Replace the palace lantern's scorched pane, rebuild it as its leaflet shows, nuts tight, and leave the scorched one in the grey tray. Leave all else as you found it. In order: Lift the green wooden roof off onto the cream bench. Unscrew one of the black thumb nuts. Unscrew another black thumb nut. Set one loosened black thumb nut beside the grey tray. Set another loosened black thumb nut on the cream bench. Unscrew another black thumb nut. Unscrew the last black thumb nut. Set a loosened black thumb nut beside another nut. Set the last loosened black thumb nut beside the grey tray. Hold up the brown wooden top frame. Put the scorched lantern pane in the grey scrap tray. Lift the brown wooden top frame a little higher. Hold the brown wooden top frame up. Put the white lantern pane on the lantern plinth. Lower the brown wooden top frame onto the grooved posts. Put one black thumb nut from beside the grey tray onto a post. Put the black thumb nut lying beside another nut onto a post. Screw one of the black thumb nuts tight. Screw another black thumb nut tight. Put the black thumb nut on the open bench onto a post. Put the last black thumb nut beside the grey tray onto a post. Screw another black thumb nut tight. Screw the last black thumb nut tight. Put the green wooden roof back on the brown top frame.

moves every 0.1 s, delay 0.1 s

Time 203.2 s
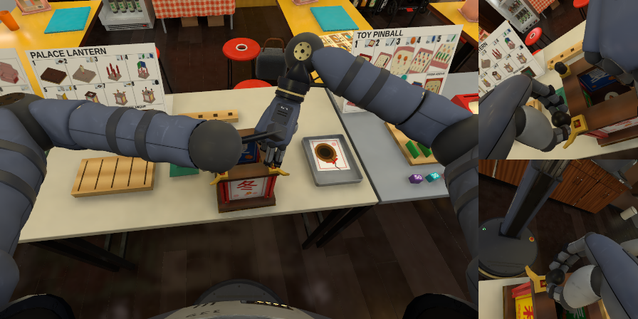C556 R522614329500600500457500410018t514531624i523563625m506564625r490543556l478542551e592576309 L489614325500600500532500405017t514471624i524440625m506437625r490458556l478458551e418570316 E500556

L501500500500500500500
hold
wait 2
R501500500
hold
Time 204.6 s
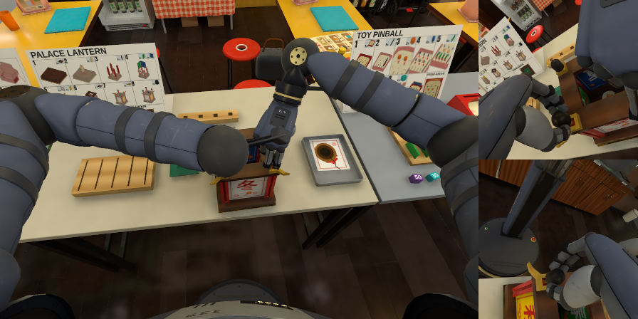C556 R522617330500600500457499410018t514531624i523563625m506564625r490543556l478542551e592577309 L490618325500600500532500405017t514471624i524440625m506437625r490458556l478458551e419567317 E500556

R500506500 L500506500e501495501
R500505500 L500506500e502495501
R500505500 L500506499e501492502
R500505500 L500505499e501493502
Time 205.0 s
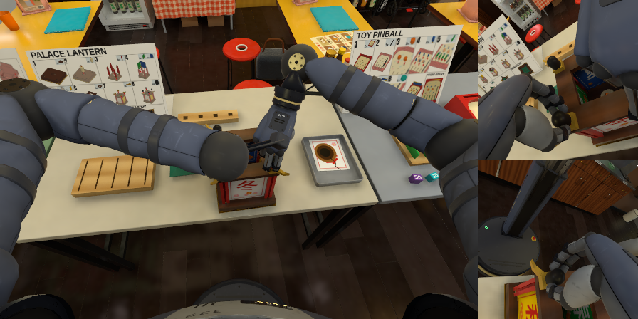C556 R522620330500600500457500410018t514531624i523563625m506564625r490543556l478542551e592579308 L490620325500600500532500405017t514471624i524440625m506437625r490458556l478458551e419564318 E500556

R500503500 L500502500
hold
hold
R500500499501523500500 L500501500500523500500
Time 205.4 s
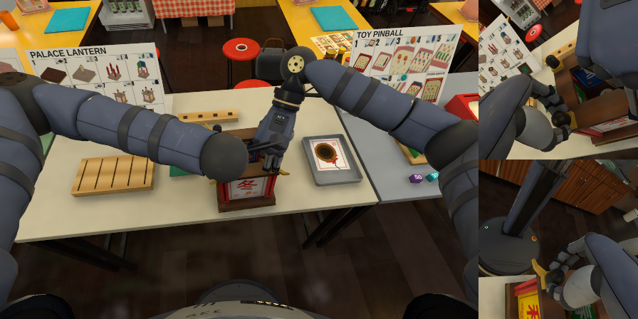C556 R522620330500600500457500410018t514531624i523563625m506564625r490543556l478542551e592579308 L490620325500600500532500405017t514471624i524440625m506438625r490458556l478458551e419563318 E500556

R501500499501546500500 L500501499500546500500e458481486
R502500499500553500500 L500501498500553500500
R501500499500554500500e538499470 L500501498500554500500e453482476
R501500499500552500500 L499501499500553500500
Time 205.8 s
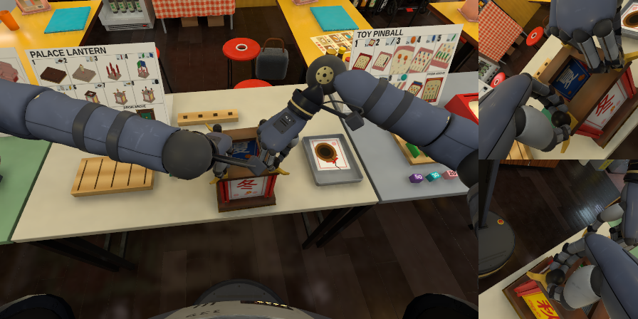C556 R523621330501600500407501463018t513531624i523563625m506564625r490543556l478542551e607580297 L490620325499600500459499409017t515471624i524440625m506438625r490458556l478458551e401555311 E500556

R501500499500550501500t503511498 L499502499500550499500
R501500499500542501500 L500501499500542499500t499487497i499505499r500499499e486472489
R501499499501533501500 L500501499500533499500
R501500499501529500500e506506489 L500501500499529499500
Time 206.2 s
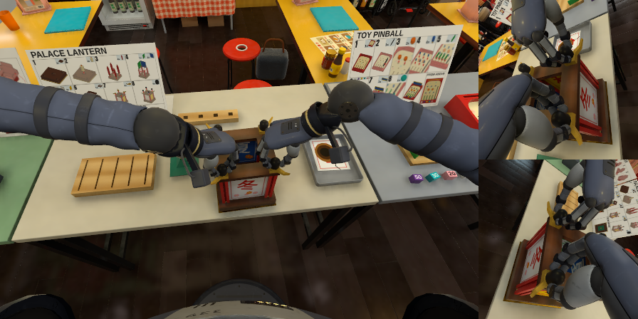C556 R523621329500600500403500526018t514531624i523563625m506564626r490543556l478542551e616580288 L490621325499600500412500452017t514471624i523440626m506438625r490457556l478458551e394544305 E500556

R501500499500527500500 L499501500499527500500
R500500499500526500500 L499501501500526500500
R500500499500526500500 L500501501500525500500e500508502
R500500499500525500500 L500501500500524500500e495529501
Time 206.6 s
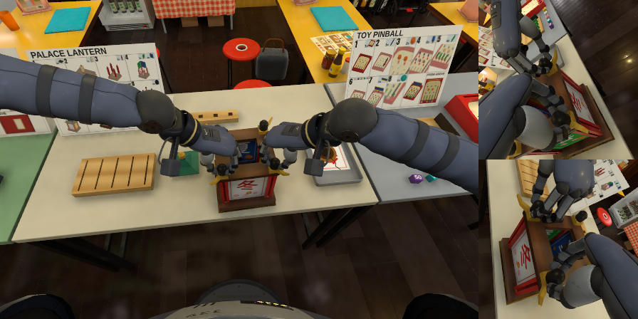C556 R522621329500600500421500562018t514532624i523564625m506565626r490543556l478542551e616583286 L490621325499600500401499490017t514471624i523440626m506438625r490457556l478458551e396539306 E500556

R500500499500525500500t503510497i499493498m500492497 L499501500500524500500e496537501
R500500498500530500500e496507503 L499501500500530500500e501540503
R500500498500540499500e476519512 L499501500500541500500
R499500499500549499500 L500502499499549500500
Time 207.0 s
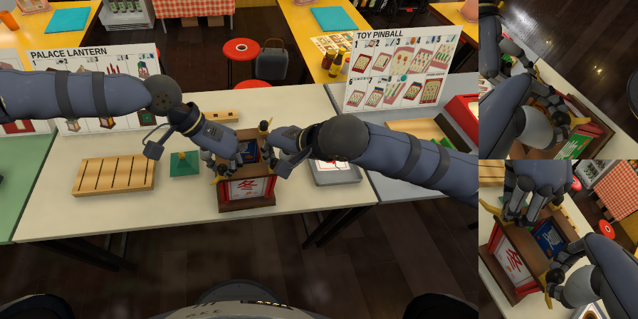C556 R523621329500600500451500587018t515532624i524564625m506565626r490543556l478542551e614587287 L490621325499600500404499528017t514471624i523440626m506437626r490457556l478458551e395552307 E500556

R499500499500553500500 L500501499499553500500
R499500499500546500500t502506498i499496499m500495498 L500501500500546500500t500492498i500503499m500504498
R499500498500526499500t500501500i500499500m500499500 L500501500500526500500t500499500i500501500m500501500
R499500498500500499500t500499500i500502500m500502500e498498504 L500501499500501501500t500501500i500499500m500499500
